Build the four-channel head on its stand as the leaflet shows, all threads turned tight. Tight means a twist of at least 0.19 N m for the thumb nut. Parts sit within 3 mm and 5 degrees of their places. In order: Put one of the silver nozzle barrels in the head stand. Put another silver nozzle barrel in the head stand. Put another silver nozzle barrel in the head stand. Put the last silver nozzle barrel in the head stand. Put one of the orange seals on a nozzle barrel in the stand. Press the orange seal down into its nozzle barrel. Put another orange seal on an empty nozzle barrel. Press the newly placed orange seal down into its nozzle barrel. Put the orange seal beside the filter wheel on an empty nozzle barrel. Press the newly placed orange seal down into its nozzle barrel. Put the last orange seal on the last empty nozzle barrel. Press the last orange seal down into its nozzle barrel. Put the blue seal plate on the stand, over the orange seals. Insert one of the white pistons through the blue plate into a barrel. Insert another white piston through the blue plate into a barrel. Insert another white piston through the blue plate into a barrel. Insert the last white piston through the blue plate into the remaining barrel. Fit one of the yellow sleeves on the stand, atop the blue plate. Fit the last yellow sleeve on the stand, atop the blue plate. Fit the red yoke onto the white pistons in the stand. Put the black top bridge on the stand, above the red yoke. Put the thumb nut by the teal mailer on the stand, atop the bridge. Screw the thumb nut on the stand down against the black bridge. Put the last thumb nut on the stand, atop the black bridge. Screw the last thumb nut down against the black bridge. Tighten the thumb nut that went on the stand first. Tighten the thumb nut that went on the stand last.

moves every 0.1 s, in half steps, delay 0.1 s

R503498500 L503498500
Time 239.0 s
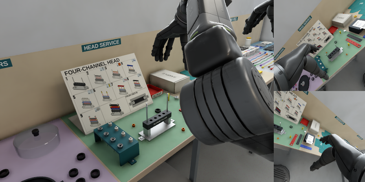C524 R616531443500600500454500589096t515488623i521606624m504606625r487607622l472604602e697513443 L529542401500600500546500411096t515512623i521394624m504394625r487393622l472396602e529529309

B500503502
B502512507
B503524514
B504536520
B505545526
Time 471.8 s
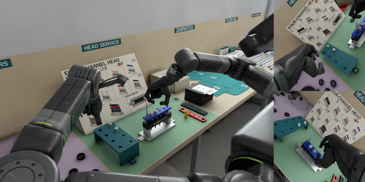C524 R520597433497600491414503551012t516528606i518566608m507543566r490541558l478541553e613568456 L464593400505600500525499403013t518473607i517434608m507457574r490459566l478461559e460555299

R592452543504508498500m500501504r500499503l500500503 L520552604504522498500e502518594
R597462546504508498500m500501503r500500502l500500502 L516556589504520498500
R599470547504508498500m500500502r500500502e597496494 L508554555
R598476544505510496500r500500502e593496489 L504544522
R597478543505510496500r500500502l501500501e591502485 L502524501
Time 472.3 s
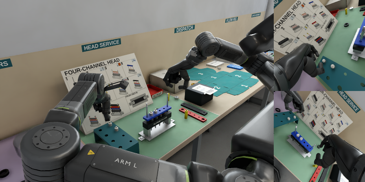C524 R542585445498600494418501557013t517527606i518567608m506544574r490540564l478539558e633565456 L468606423508600500508499400013t518473607i517434608m507457574r490459566l478461559e460560320

R598482544505508496500e587508480
R596486545506508499500e588514476 L501500498501502498500
R588490542504508498500e577510473 L500498500
R570494532504506498500 L500500500500500500500
R548494522501504498500
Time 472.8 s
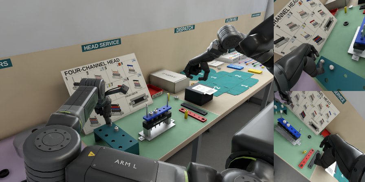C524 R565582456499600499422500563013t517527606i518567608m506543574r490540566l479539559e656567451 L468610424509600501508500400013t518473607i517434608m507457574r490459566l478461559e460562321

R523498509501502498500
R508498503
hold
hold
hold
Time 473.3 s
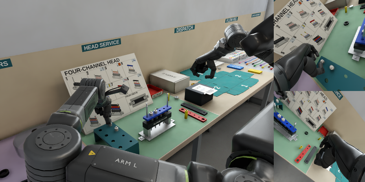C524 R572581459500600500423500564013t517527606i518567608m506543574r490540566l479539559e661568448 L468610424508600501508500400013t518473607i517434608m507457574r490459566l478461559e460561321

hold
hold
R496498495 L498498496
hold
L498498496
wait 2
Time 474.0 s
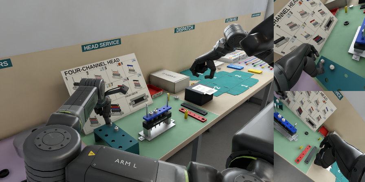C524 R571581459500600500423500564013t517527606i518567608m506543574r490540566l479539559e661568449 L468610423508600501508500400013t518473607i517434608m507457574r490459566l478461559e460561321

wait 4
L502510497
L504522498
L501530498
L498526499
L500516497
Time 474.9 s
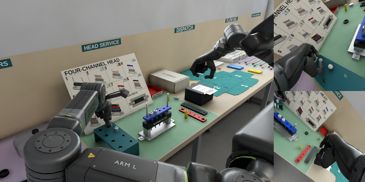C524 R571581459500600500423500564013t517527606i518567608m506543574r490540566l479539559e661568449 L468614424508600501508500400013t518473607i517434608m507457574r490459566l478461559e460563321

hold
hold
L501498498t500497500i501503500
Lt500495500i501506500
hold
Lt500497500i501506500
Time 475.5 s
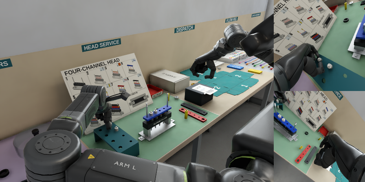C524 R571581459500600500423500564013t517527606i518567608m506543574r490540566l479539559e661568449 L468616424508600501508500400009t518471607i518437608m507457574r490459566l478461559e460564321

Lt500498500i501506500
Lt500498500
Lt500501499i500501499
Lt500498498i500503497m500500499r500500498l501500499
Lt501495497i501505496m500500497r500500497l501500497
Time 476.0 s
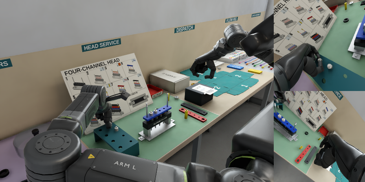C524 R571581459500600500423500564013t517527606i518567608m506543574r490540566l479539559e661568449 L468616424508600501508500400004t518468607i519442609m507457574r490459566l478461559e460564321

hold
Lt500494498i501507497m500500497r500500497
Lm500500497r500500497l501500498
Lm500500497l501499498
Li501508496m500500497r500500497l500499498
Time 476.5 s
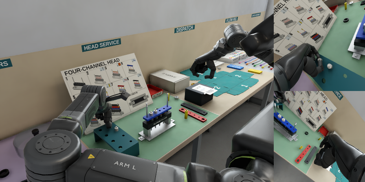C524 R571581459500600500423500564013t517527606i518567608m506543574r490540566l479539559e661568449 L468616424508600501508500400003t518467606i518442608m507457570r490460562l479461556e460564321

Lt500495497m500500497l500500498
Lm500500497r500500497l500500498
L500490497
L501472498m500499497r500499498l500499498
L501442498
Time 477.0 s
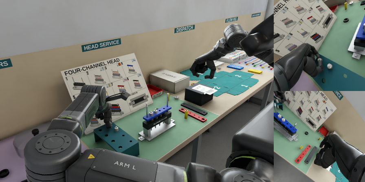C524 R571581459500600500423500564013t517527606i518567608m506543574r490540566l479539559e661568449 L468615423508600501508500400003t518467606i518442609m507456565r491460558l479460553e460564321

L501416498e507462500
L507400500m500499499r499499499l500499499
L520396502500498500500
L546410510500494500500
L575436518500490500500r500498499
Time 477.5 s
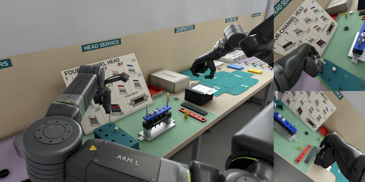C524 R571581459500600500423500564013t517527606i518567608m506543574r490540566l479539559e660568449 L470596424508600501509500400004t518467607i518442608m507455563r490458556l478458551e461556321

L597460526500488500500e527452538
L604476529500486500500
L609484530500486500500
L610490528500486500500
L608496527500486500500e543462557
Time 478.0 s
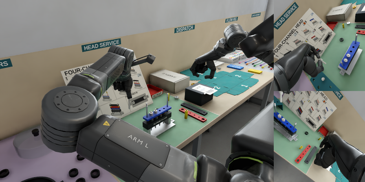C524 R571581459500600500423500564013t517527606i518567608m506543574r490540566l479539559e660568449 L492586431508600502519500402004t518467607i518442608m507455562r490457556l478458551e468545330

L608502527501486498500e549462559
L604506526501486498500
L599514525500486500500
L580518522500488500500
L554522513501492498500
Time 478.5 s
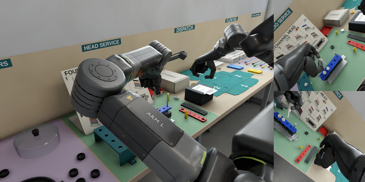C524 R571581459500600500423500564013t517527606i518567608m506543574r490540566l479539559e660568449 L518587438508600502531500405004t518467607i518442608m507455562r490457556l478458551e480537345

L527520504501496498500
L510516500
L502512497
L500510497
L500506497
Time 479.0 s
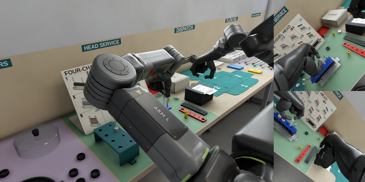C524 R571581459500600500423500564013t517527606i518567608m506543574r490540566l479539559e660568449 L526592440508600503534500406004t518467607i518442608m507455562r490457556l478458551e484537351

hold
hold
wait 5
L498498496505500496500
L497496498509500494500e489500488
L498496496508500496500
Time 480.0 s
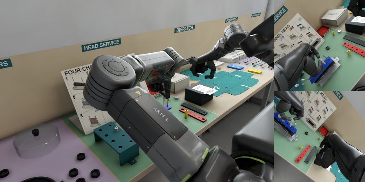C524 R571581459500600500423500564013t517527606i518567608m506543574r490540566l479539559e660568449 L526593440509600504534501406004t518467607i518442608m507455562r490457556l478458551e483538350

L498496496
L500500497
L500502497
L500504497
L500504497
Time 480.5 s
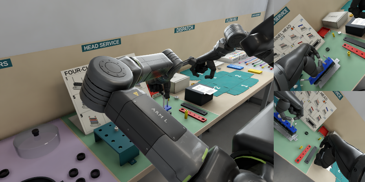C524 R571581459500600500423500564013t517527606i518567608m506543574r490540566l479539559e660568449 L526593440511599507534503406004t518467607i518442608m507455562r490457556l478458551e482538349

L500504497
L500504497
hold
hold
hold
hold
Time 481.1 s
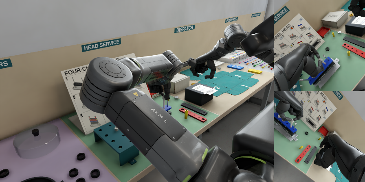C524 R571581459500600500423500564013t517527606i518567608m506543574r490540566l479539559e660568449 L526594440511599507534503406004t518467607i518442608m507455562r490457556l478458551e482538349

hold
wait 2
Lt500491495i503512493m500501501r500501501l500500501
Lt501484491i504518488
L500504497t501482490i503519487m500500501
L500506497t501481489i500519486
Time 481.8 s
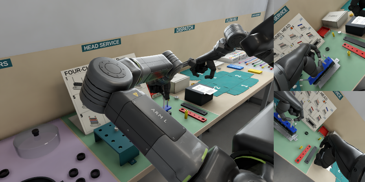C524 R571581459500600500423500564013t517527606i518567608m506543574r490540566l479539559e660568449 L526595440511599507534503406003t518467606i523443609m507455563r490457556l478458551e482538349

L501510496i503520486r500499499l500500499
L500512497m500500499
hold
L498510496
hold
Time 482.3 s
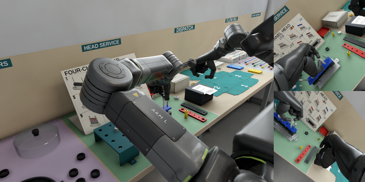C524 R571581459500600500423500564013t517527606i518567608m506543574r490540566l479539559e660568449 L526595440511599508534504406003t517467607i518442609m507455563r490457556l478458551e482539350

hold
hold
L500504497t501490495i502511494
L500500497t500500501i500501500
L500498497t500501500i500499500
Lt500502500i500498500
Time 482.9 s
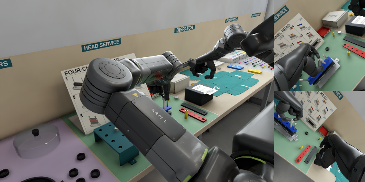C524 R571581459500600500423500564013t517527606i518567608m506543574r490540566l479539559e660568449 L526595440511599507534503406004t517467607i518442609m507455563r490457556l478458551e482539349

L501494496t500503500i500497500
L501490496t500504500i500497500
L500488497t500501500i499496500m500501503r500502502l501501502
Lt500499499i499497499m500501506r500501504l500501503
Li500499499r500502507l501502506
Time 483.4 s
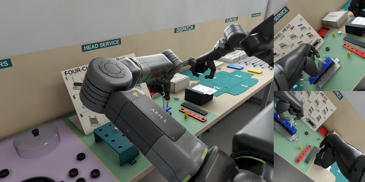C524 R571581459500600500423500564013t517527606i518567608m506543574r490540566l479539559e660568449 L526594440511599507534503406009t517471607i518438609m507456564r490458557l478459552e482538349

Lt500499500m500500506l500501504
Lm500500506r500500504l500500503
Lt500495500i500505500m499500505r500501504l501501504
hold
Li500505500
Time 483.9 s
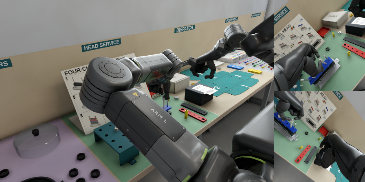C524 R571581459500600500423500564013t517527606i518567608m506543574r490540566l479539559e660568449 L526594440511599507534503406004t517467606i518439608m506456573r490460565l479461558e482538349

Li501505500m500500501
Li501505500
Lt501499500i501505499
Lt500498500i500505499
Lt500497500
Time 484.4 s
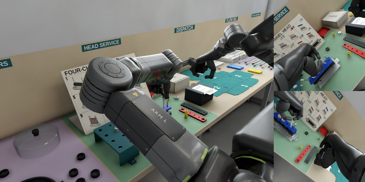C524 R571581459500600500423500564013t517527606i518567608m506543574r490540566l479539559e660568449 L526594440511599507534503406000t518464606i519446608m506457574r490460566l479461560e482538349

Lt500499500i499500500
Lt501494496i501506496m500500499r500500499l500500499
Lt502488492i503513491m500500497r500500497l500500497
Lt503482488i504517487l501500497
Lm500500497r500500497
Lt503481488i504518487m500500497r500500497l501499497
Lm500500497
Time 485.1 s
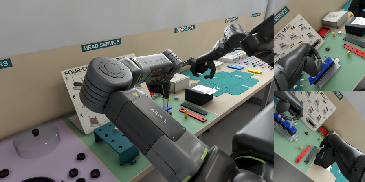C524 R571581459500600500423500564013t517527606i518567608m506543574r490540566l479539559e660568449 L526594440511599507534503406000t518463606i519447608m506457571r491460563l480461557e482538349

Lm500500497r500500497
L500502497m500500497r500500497l500500498
L500504497
L501512496m500500497r499499497l500500498
L501520496
L500530497
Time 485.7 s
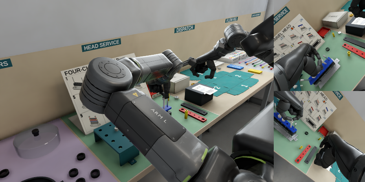C524 R571581459500600500423500564013t517527606i518567608m506543574r490540566l479539559e660568449 L526594440511599508534504406000t518463606i519447608m506456566r491460558l479460553e482538349

L500540497m500499498r500499499l500499499
L500544497498500499500e499514509
L500544497e499514509
L500544497r500498499l500499499e499514509
L499544494
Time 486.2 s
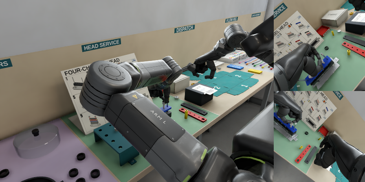C524 R571581459500600500423500564013t517527606i518567608m506543574r490540566l479539559e660568449 L526600441511599508534504406000t518463606i519447608m506455563r490459557l479459551e481541350

L499544494
L501542496
L500534497
L501528496
hold
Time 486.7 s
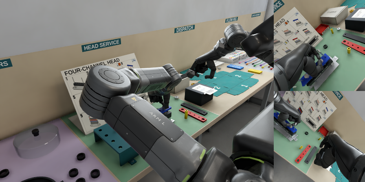C524 R571581459500600500423500564013t517527606i518567608m506543574r490540566l479539559e660568449 L526606440511599509534504406000t518464606i519447607m506455563r490457556l478458551e480543351

hold
hold
L501512496t501490495i502510495
L501500496t500500501i500501500
L500498497t500501500i500499500
L501496496t500502500i500498500
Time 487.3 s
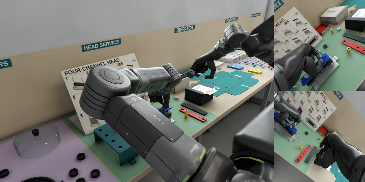C524 R571581459500600500423500564013t517527606i518567608m506543574r490540566l479539559e660568449 L526606440511599508534503406000t518464606i519447607m506455563r490457556l478458551e481543352

L499478494t500503501i500497500
L496454495t500504500i500497500
L482424490t500508500i499489500m500501504r500501504l500501503e499466473
L465412480499500502500i498489500m500501507
L436420465t500504501m500502507r500502507l501502506
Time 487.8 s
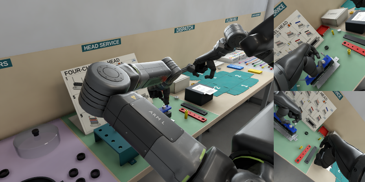C524 R571581459500600500423500564013t517527606i518567608m506543574r490540566l479539559e660568449 L525598440511599507534503406005t518469606i519442607m506456564r490457557l478459551e481540349

L414448452497500500500i499497501m500500506l500501503
L397478445497500500500m500500505r499500503e452510422
L394500443496500502500r500500502l500500502e453518424
L395520444r500500502e457526426
L397532445498500503500
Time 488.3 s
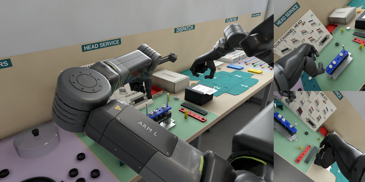C524 R571581459500600500423500564013t517527606i518567608m506543574r490540566l479539559e660568449 L504587429510599506534502406013t518473607i517434608m506457574r490459563l478460556e471539332

L400546447r500500502l501500502
L405554451496502502500
L418566457
L438570466e482536463
L464564478
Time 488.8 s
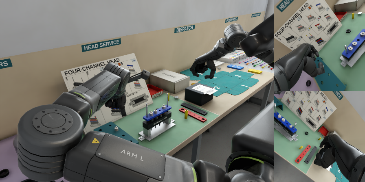C524 R571581459500600500423500564013t517527606i518567608m506543574r490540566l479539559e661568449 L480599417509600503533500406013t518473607i517434608m506457574r490459566l479461559e462550316

L487548491
L500526497
hold
L501500498
hold
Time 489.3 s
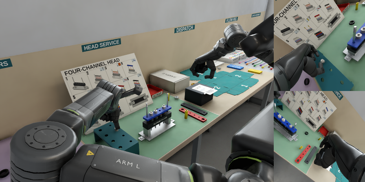C524 R571581459500600500423500564013t517527606i518567608m506543574r490540566l479539559e661568449 L475610415508600503533500406013t518473607i517434608m506457574r490459566l479461559e460554313

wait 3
L501510498
L501520498
L501528498
L500524497
L500516497
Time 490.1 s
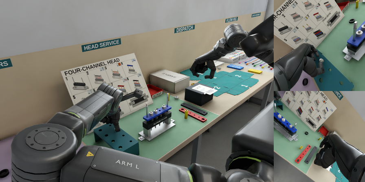C524 R571581459500600500423500564013t517527606i518567608m506543574r490540566l479539559e660568449 L475613415508600503533500406013t518473607i517434608m506457574r490459566l479461559e460556313

hold
hold
hold
L501498498t500495500i501505500
hold
Li501505500
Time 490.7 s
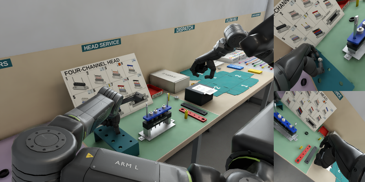C524 R571581459500600500423500564013t517527606i518567608m506543574r490540566l479539559e661568449 L475615415508600503533500406009t518471607i518436608m506457574r490459566l479461559e460557314

Lt500498500i500505500
Li500505500
Lt500498500i501505500
Lt500501499i500501499
Lt500498498i500503498m500500499r500500498l500500499
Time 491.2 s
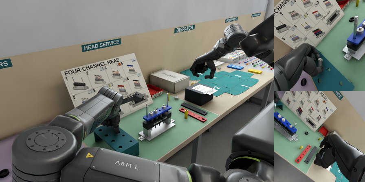C524 R571581459500600500423500564013t517527606i518567608m506543574r490540566l479539559e661568449 L475615415508600503533500406004t518468607i519442609m506457574r490459566l479461559e460557314

Lt501496497i501505496m500500497r500500497l500500497
Lt501495497
Lt500495499i501506498m500500497r500500497
Lt500495498i501507497m500500497r500500497l501499498
Lm500500497l501499498
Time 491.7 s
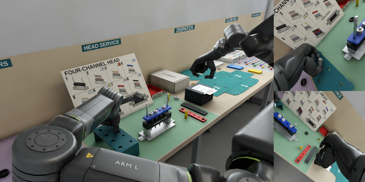C524 R571581459500600500423500564013t517527606i518567608m506543574r490540566l479539559e661568449 L475615415508600503533500406003t518467606i518442608m506457570r490459563l479461556e460557314

Lm500500497r500500497l501499498
Lm500500497l500500498
L500496497m500500497r500500497l500500498
L500478497
L500454497m500499497r500499498l500499498
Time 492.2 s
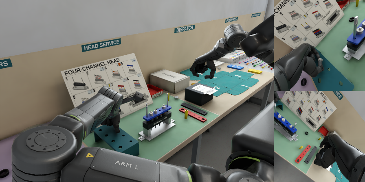C524 R571581459500600500423500564013t517527606i518567608m506543574r490540566l479539559e661568449 L475615415508600503533500406003t518467606i518442608m507457566r490459559l479460553e460557314

L501420498e510466497
L504398498e513458499
L512384504500498500500m500499499r499499499l500499499e518448505
L523386509500496500500t500497498i501505497
L547396520500494500500t500499499i501503498m500500501l500500501
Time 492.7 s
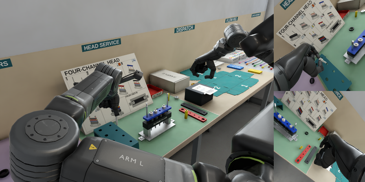C524 R571581459500600500423500564013t517527606i518567608m506543574r490540566l479539559e661568449 L477593415508600503534500406003t518467607i518442608m507455563r490458557l478458551e462549313

L570412529500492500500m500500502r500500501
L589430540499490502500m500501503r500500502l501501502
L597446543500490500500e548444568
L604466546500490500500e554448572
L606482547502490501500e557456572
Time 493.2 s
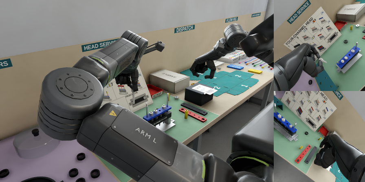C524 R571581459500600500423500564013t517527606i518567608m506543574r490540566l479539559e660568449 L496575424508600503541500409003t518467607i519442608m507456566r490458559l479459553e471536325

L606510547500488500500e558470577
L597534543501490498500
R500496497 L575562533501492498500
L551576521500494500500
L526566508500496500500
